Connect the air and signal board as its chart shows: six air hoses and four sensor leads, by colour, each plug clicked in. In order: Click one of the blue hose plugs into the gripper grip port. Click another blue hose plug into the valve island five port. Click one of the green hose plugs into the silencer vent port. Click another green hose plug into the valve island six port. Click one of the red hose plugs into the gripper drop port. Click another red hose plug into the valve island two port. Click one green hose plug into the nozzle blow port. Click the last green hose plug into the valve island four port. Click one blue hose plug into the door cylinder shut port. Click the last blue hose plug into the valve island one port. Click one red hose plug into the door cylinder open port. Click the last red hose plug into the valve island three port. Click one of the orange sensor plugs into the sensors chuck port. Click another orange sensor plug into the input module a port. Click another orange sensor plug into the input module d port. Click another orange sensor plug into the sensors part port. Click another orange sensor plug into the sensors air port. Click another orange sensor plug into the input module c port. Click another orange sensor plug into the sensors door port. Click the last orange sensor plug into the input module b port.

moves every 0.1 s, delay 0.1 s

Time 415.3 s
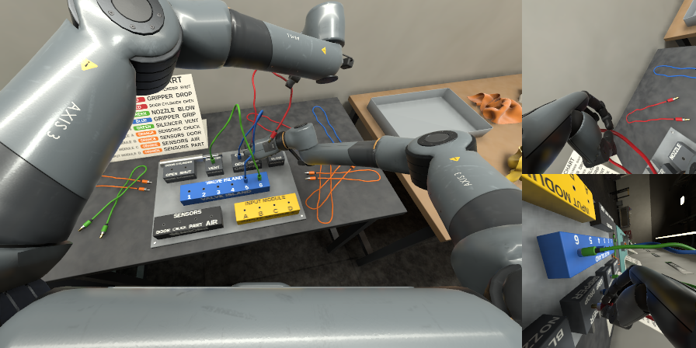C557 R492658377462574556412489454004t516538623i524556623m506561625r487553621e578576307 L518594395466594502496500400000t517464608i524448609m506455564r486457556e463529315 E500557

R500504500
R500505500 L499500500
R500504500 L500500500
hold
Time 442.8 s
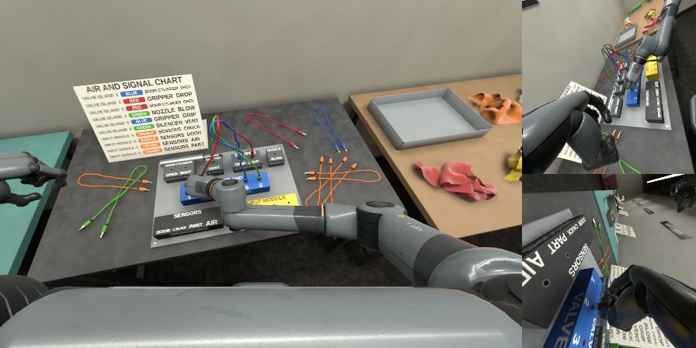C557 R447657341488578561402483502005t517535623i524558625m506556624r487551621e560607288 L380603307500600500435500424010t517472608i526435610m506456574r487460567e383534208 E500557

R501500500t500499500i500501500m500501500r500501500
R501500500r500502500
R501499500t500499500i500502500m500502500r500503500
R500498499499500498500t500498500i500502500m500502500r500503500
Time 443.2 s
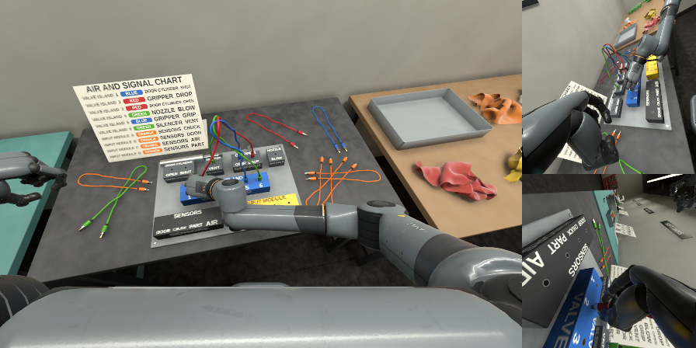C557 R448657340488578561401483502009t516533623i525560625m506558625r487552621e561607288 L380603307500600500435500424010t517472608i526435610m506456574r487460567e383534208 E500557

R498496498498501496500t500495500i501506500m500506500r499507500
R497494496497502494500t501492500i501508500m500509500r499510500
R497494495496503493500i501506500m500507500r499509500
R498494496496502493500t500497500r499509500e492487514
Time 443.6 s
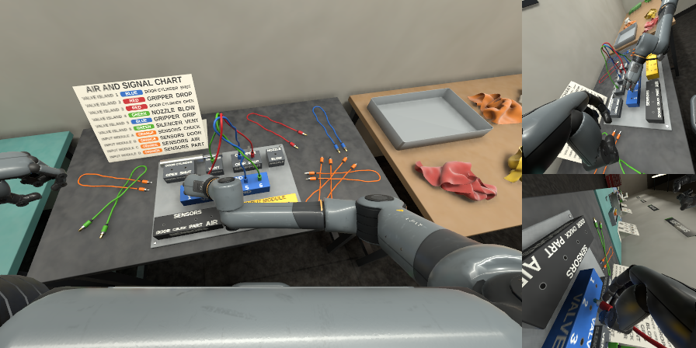C557 R447656339493581559401489504019t516528623i525565625m506563625r486559621e560604291 L380603307500600500435500424010t517472608i526435610m506456574r487460567e383534208 E500557

R499496497498501495500e495491510
Rt500501500e498497504
Rt500501500
hold
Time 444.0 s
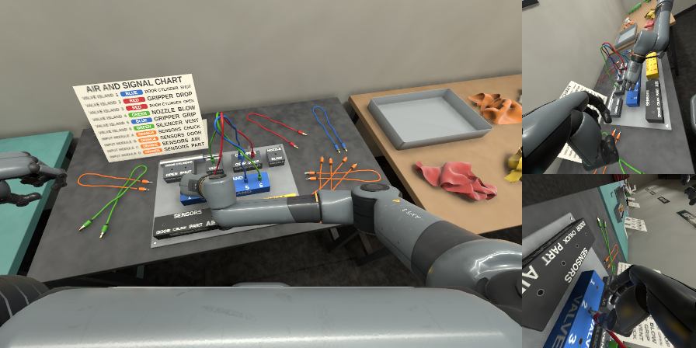C557 R447654338500583556400496507026t517525623i525568625m506567625r486567621e558601295 L380603307500600500435500424010t517472608i526435610m506456574r487460567e383534208 E500557

hold
hold
hold
hold
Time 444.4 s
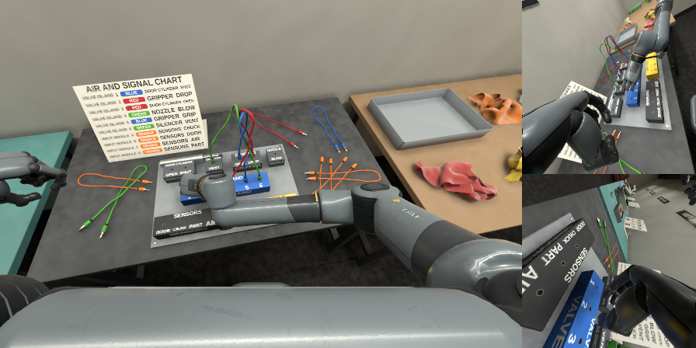C557 R447654338500583556400496507025t517526623i525568625m506567625r486568621e558601295 L380603307500600500435500424010t517472608i526435610m506456574r487460567e383534208 E500557

hold
hold
hold
hold
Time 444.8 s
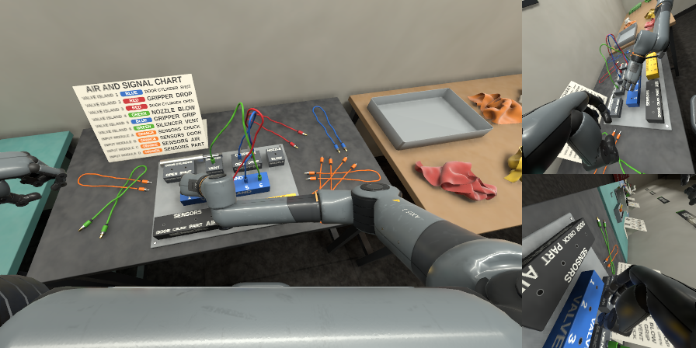C557 R447654338500583556400496507025t517526623i525568625m506567625r486568621e558601295 L380603307500600500435500424010t517472608i526435610m506456574r487460567e383534208 E500557

hold
R512494500496510502500
R523488500492519504500
R528485499490522506500i500499499
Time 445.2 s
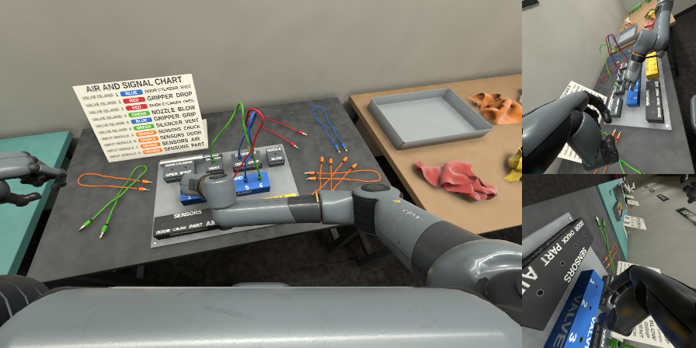C557 R449653338502584554401495513025t517526623i525568625m506567625r486568621e559602294 L380603307500600500435500424010t517472608i526435610m506456574r487460567e383534208 E500557

R528485499491523506500
R528486500492523506500
R528486500493523507500
R528487500493522508500e513509483
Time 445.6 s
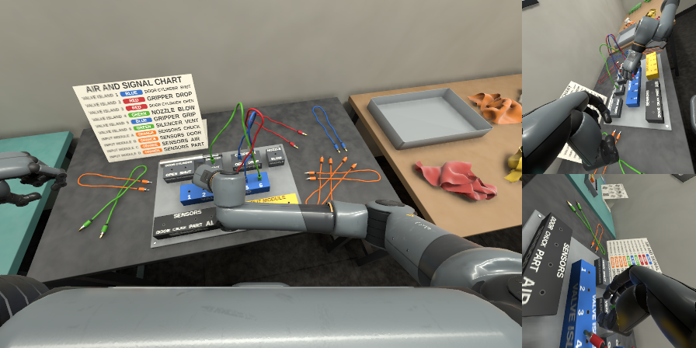C557 R461647337510591540412490546025t517526623i525567624m506567625r486568621e565607287 L380603307500600500435500424010t517472608i526435610m506456574r487460567e383534208 E500557

R527488500494522508500e512508484
R522493502496519507500
R516501506497514506500
R507510511498509503500
